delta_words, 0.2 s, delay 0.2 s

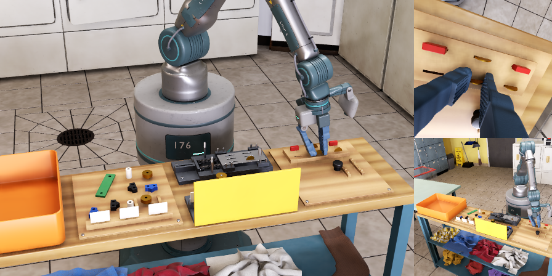R 327 894 1549, 17 98 4, 96 -18 23, 19. Base. Camera 1725, 0 48 87, 100 0 0

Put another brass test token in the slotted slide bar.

R left 7 up 33 near 2 close 5 B500500500
